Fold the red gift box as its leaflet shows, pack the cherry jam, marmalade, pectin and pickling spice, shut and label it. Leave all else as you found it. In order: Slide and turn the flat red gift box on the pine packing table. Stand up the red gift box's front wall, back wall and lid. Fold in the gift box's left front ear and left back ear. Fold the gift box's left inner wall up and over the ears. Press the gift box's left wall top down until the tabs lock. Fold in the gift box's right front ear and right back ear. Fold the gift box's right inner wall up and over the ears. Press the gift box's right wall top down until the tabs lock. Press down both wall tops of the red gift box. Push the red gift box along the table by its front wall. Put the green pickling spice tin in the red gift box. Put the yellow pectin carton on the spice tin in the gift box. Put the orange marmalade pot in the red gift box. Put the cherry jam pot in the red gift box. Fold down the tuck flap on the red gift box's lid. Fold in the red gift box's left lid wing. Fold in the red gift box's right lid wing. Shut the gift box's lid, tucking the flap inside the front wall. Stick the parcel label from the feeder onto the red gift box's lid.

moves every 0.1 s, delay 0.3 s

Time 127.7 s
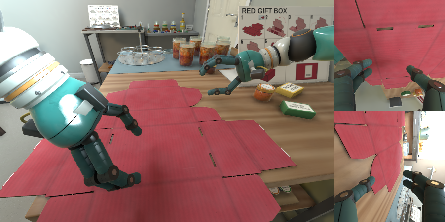C537 R531549350413547515454412508061t500460646i512538646m488538646e601498273 L481553287545589510499490599076t500547646i512454647m488454647e386512251 E496537

R506499510500503500500 L501500500 B486495511
R507499510 B486495512
R507500511500502500500 B486495512
R506501511500503500500 B486495512
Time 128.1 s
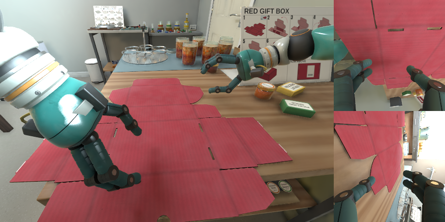C537 R533549354413547517454412509061t500460646i512538646m488538646e599499274 L481553287545589510499489599076t500547646i512454647m488454647e386512252 E496537

R507500511500503500500 B486495511
R506499510500502500500 B487495511
R505500509500502500500 B488496510
R505501508 B489497508
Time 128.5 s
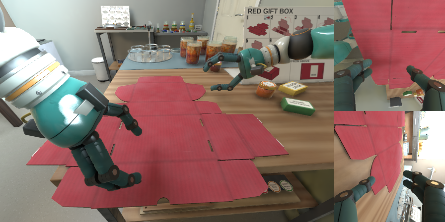C537 R536549358414547520454412511061t500460646i512538646m488538646e596499276 L481553287545589510499489599076t500547646i512454647m488454647e387512252 E496537

R504501506500501500500 B491497506
R503500504500501500500 B494498505
R502500503 B497499504
hold
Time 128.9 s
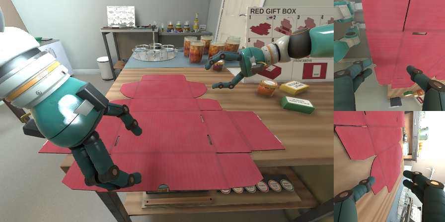C537 R539549362414547522455412512061t500460646i512538646m488538646e592499278 L481553287545589510499489599076t500547646i512454647m488454647e387512252 E496537

L499500501
hold
hold
R501500500
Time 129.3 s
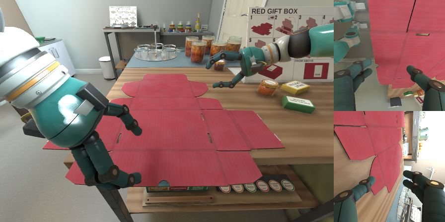C537 R539549363415547523455412512061t500460646i512538646m488538646e591498278 L481553287545589510499489599076t500547646i512454647m488454647e387512251 E496537

hold
hold
hold
R500501500 L506507494508501498500
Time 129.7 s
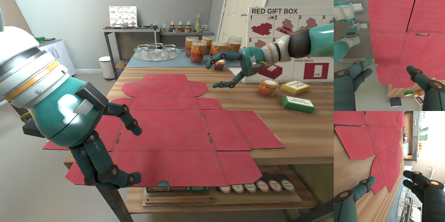C537 R539549363415547523455412513061t500460646i512538646m488538646e591498279 L481553287545589510499489599076t500547646i512454647m488454647e387512251 E496537

R501502500 L511514488517502497500
R501503499 L513518484520503496500
R501502499e500505498 L513517485520503495500
R501503500e500505498 L510518490520502496500
R500503500500501500500e499503499 L506518497520501497500
